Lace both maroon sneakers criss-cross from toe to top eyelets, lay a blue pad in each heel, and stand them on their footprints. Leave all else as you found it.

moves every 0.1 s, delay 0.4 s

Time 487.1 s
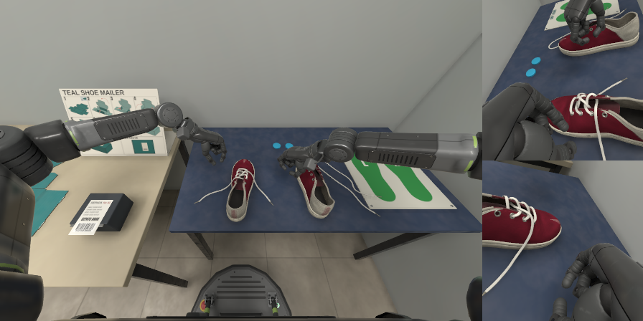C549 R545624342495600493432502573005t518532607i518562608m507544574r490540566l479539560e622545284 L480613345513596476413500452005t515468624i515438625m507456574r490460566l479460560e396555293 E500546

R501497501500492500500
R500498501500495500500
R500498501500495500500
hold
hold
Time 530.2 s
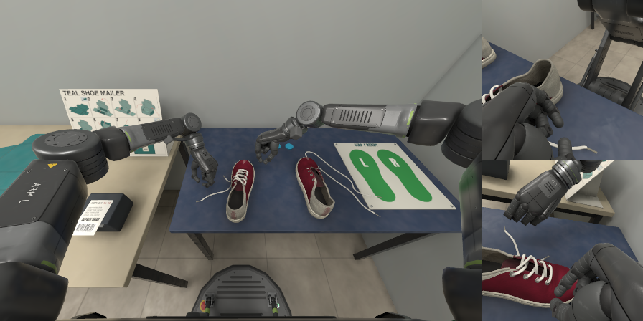C549 R521613347487596475411500545000t515537623i517553624m507544571r490540563l479539557e603543300 L464633330476590463415499553005t517468606i518438608m506457574r490460566l479461559e416566304 E500546

hold
hold
L500507499
L500515498
L500516498499499500500
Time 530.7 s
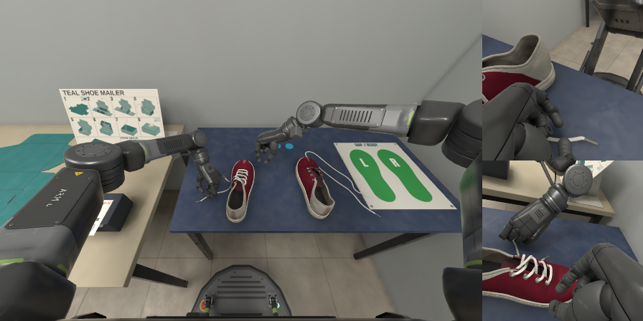C549 R521613347487596475411500545002t515534625i516559626m507543574r490540565l479539559e603543300 L465647328476590464416500555005t517468606i518438608m506457574r490460566l479461559e420573304 E500546

L500510499
L500505499
hold
hold
Lt500495500i501505500
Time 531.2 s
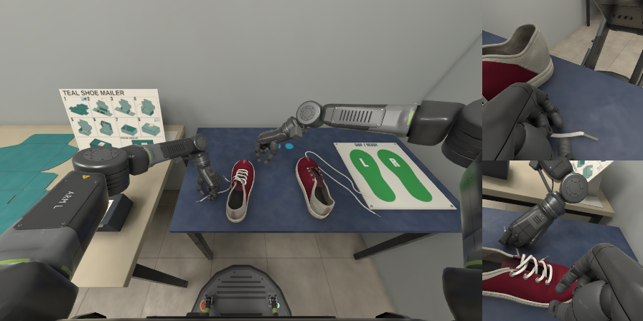C549 R521613347487596475411500545002t515534625i516559626m507543575r490540566l479539559e603543300 L465652328476590463416500554005t517468606i518438608m506457574r490460566l479461559e422577304 E500546

hold
hold
Li500505500
Li500505500
Lt499499500i500505500
Lt499498500i500505499
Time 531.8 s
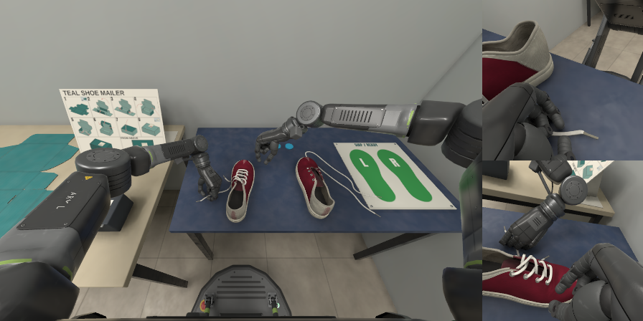C549 R521613347487596475411500545002t515534625i516559626m507543575r490540566l479539559e603543300 L465653328476590463416500554000t518465606i519441608m506457574r490460566l479461559e423578304 E500546

Lt500497500i501504499
Lt500496500i501504499
Li501504499
Lt500498500i500501500
Lt500498498i500503498m500500499
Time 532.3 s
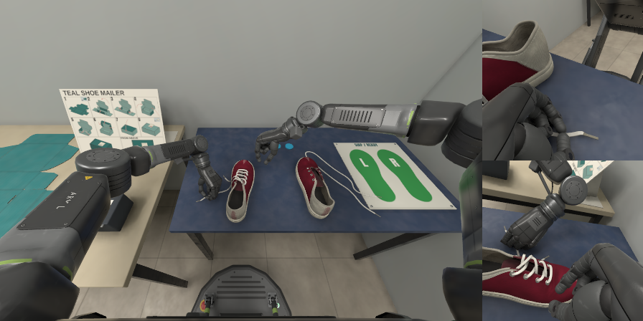C549 R521613347487596475411500545002t515534625i516559626m507543575r490540566l479539559e603543300 L465653328476590463416500554000t518462606i519448608m506457574r490460566l479461559e423578304 E500546

Lt500496498i500505497m500500497r500500497l501499498
hold
Lm500500497r500500497l501500497
Lm500500497r500500497l500500498
Lm500500497r500500497l500500498
Lm500500497r500500497l500500498
Lm500500497r500500497l500499498
R499499500 L499498499m500500497r500499498l500499498
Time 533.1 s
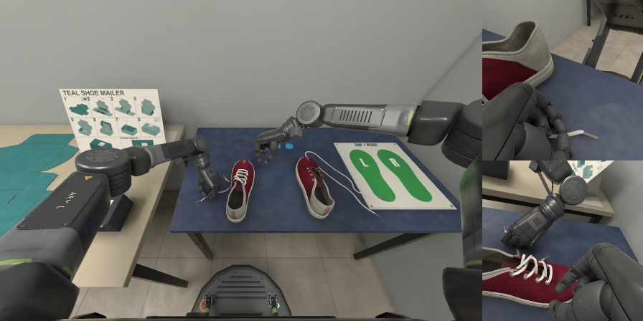C549 R521613347487596475411500545002t515534625i516559626m507543575r490540566l479539559e603543300 L465653328476590463416500554000t518462606i519449608m507457571r490460563l479461557e423578304 E500546

R497499503499496500500 L500488499501499500500r500499498l500499498
R495499507499492500500 L500477499501496500500t500495498m500499498
R493499511499488500500 L500475500502489502500t500497498i501503498m500499499r499499499e480482498
R492499512498487500500 L500481500503484503500m500500501r499499501l500500501e477483495
R492498510498489501500 L500487500504481503500m500500502e476486493
R494498507499492501500 L501490500504480503500m500500502r500500502l500500502
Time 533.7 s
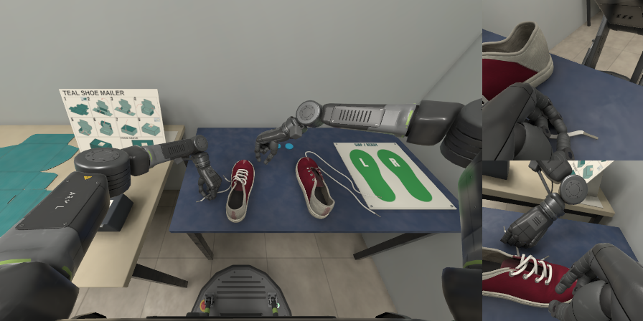C549 R521613348488596475410500544002t515534625i516559626m507543575r490540566l479539559e602543300 L465652328476590463416500554000t518462607i519449608m507457566r490459559l479460553e422577304 E500546

R497499503500495500500 L501491500504480504500m500500502
R500499500 L502491500504480504500
L502492500504480503500
L502493499504480503500
L501492499504481504500e483487491
